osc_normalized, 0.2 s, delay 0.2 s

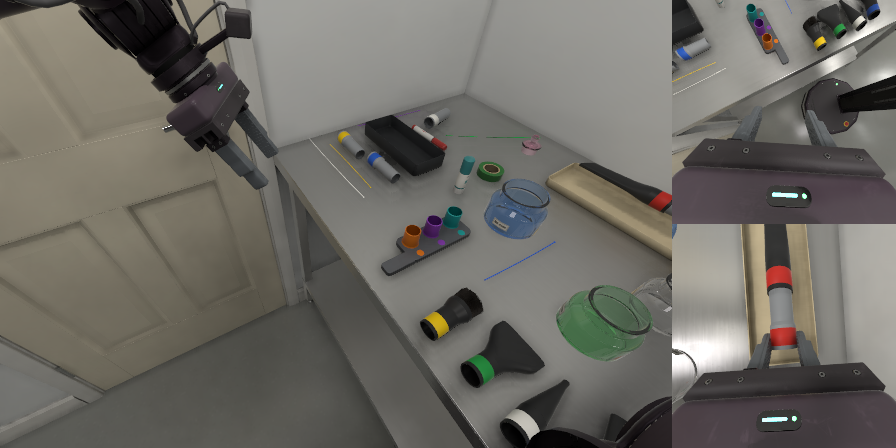R 348 -807 931, 51 2 -86, 30 -94 15, 34. L 504 -7 1105, -15 -47 -87, -96 29 0, 62. Base. Camera 132 -22 1364, 66 -16 -73, -24 -97 0

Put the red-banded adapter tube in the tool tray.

[-0.002, -0.003, -0.061, 0.000, 0.000, 0.000, 1.00, 0.000, 0.000, 0.000, 0.000, 0.000, 0.000, -0.13, 0.000, 0.000, 0.000]
